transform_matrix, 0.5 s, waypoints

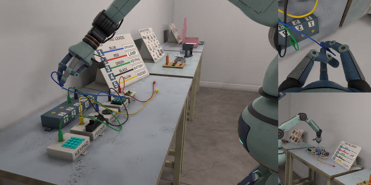R 669 98 166, 42 55 -73, 42 60 69, 18, tips 0 28 101, 11 1 146, -11 1 145. Base. Camera 191 722 378, 29 -90 -33, -95 -31 0
matrix: -0.808 0.417 0.417 0.669 0.589 0.596 0.546 0.098 -0.021 0.686 -0.727 0.166; gripper: 0.018; thumb: 0.000 0.028 0.101; index: 0.011 0.001 0.146; middle: -0.011 0.001 0.145
base: 0.000 0.000 0.000

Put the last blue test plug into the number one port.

matrix: -0.784 0.404 0.471 0.711 0.620 0.495 0.609 0.113 0.013 0.770 -0.638 0.114; gripper: 0.003; index: -0.004 -0.001 0.139; middle: 0.004 0.000 0.138
